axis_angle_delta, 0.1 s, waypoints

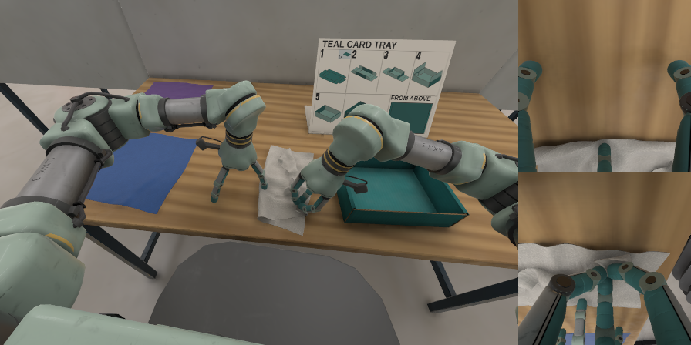R 409 -51 829, 0 30 -95, -84 51 16, 0, tips 0 -5 147, 10 6 147, -5 4 148. L 454 131 826, 0 13 -99, 86 50 7, 142, tips 0 82 146, 71 -41 147, -71 -41 147. Base. Head 9 49. Camera 103 12 1276, 65 10 -75, 15 -99 0

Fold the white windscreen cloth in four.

right position: -0.1 -0.8 -0.2; rotation: -0.96 0.16 0.25 0.2; gripper: 2.4; thumb: 0.0 2.1 -1.3; index: -2.6 -1.5 -1.9; middle: 2.6 -1.7 -2.2
left position: 0.0 0.0 -0.1; rotation: 0.98 0.18 -0.08 0.5; index: 0.0 0.0 0.0; middle: 0.0 0.0 0.0
base: 0.0 0.0 0.0
head: 0.2 0.0
